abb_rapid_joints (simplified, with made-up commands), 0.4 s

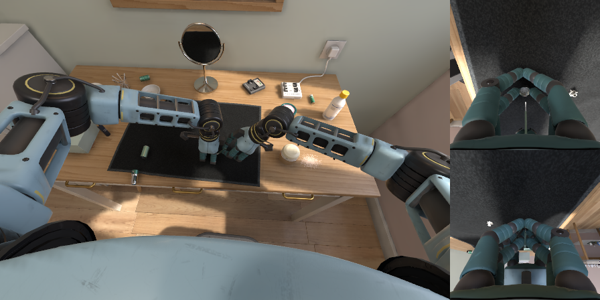R joints 56 33 -81 97 -102 53 57, 434 22 58, 1 57 -82, -100 1 0, 0, tips 19 -7 131, 19 6 130, -19 8 131, -19 -8 131. L joints 80 27 -110 95 -103 70 73, 432 95 20, 0 7 -100, 100 0 0, 0, tips 19 3 132, 19 -9 132, -19 -17 131, -19 16 131. Torso joints 685. Base. Head 6 60. Camera 120 6 618, 49 5 -87, 10 -100 0
T_ROB_R: MoveAbsJ [55.8,32.9,-81.2,97.3,-101.9,52.9,57.3], v10, fine, tool0;
T_ROB_R: g_MoveTo 0.0;
T_ROB_R: Set_thumb [18.6,-7.3,130.5];
T_ROB_R: Set_index [18.6,5.8,130.2];
T_ROB_R: Set_middle [-18.6,7.7,130.7];
T_ROB_R: Set_ring [-18.6,-7.8,130.8];
T_ROB_L: MoveAbsJ [79.9,26.5,-110.4,95.0,-103.4,70.3,73.3], v10, fine, tool0;
T_ROB_L: g_MoveTo 0.0;
T_ROB_L: Set_thumb [18.6,2.8,131.6];
T_ROB_L: Set_index [18.6,-8.6,132.4];
T_ROB_L: Set_middle [-18.6,-16.9,130.9];
T_ROB_L: Set_ring [-18.6,15.8,131.2];
Set_torso [685.0];
Set_base [0.0,0.0,0.0];
Set_head [5.6,60.2];

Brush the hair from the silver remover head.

T_ROB_R: MoveAbsJ [57.0,38.1,-79.5,102.0,-99.3,54.9,56.6], v60, fine, tool0;
T_ROB_R: Set_thumb [18.6,-5.3,129.8];
T_ROB_R: Set_index [18.6,2.6,128.8];
T_ROB_R: Set_middle [-18.6,3.1,129.4];
T_ROB_R: Set_ring [-18.6,-3.1,129.4];
T_ROB_L: MoveAbsJ [79.9,26.5,-110.4,95.0,-103.4,70.3,73.4], v10, fine, tool0;
T_ROB_L: Set_thumb [18.6,7.8,130.6];
T_ROB_L: Set_index [18.6,-8.6,130.4];
T_ROB_L: Set_middle [-18.6,-15.9,129.9];
T_ROB_L: Set_ring [-18.6,14.8,130.2];
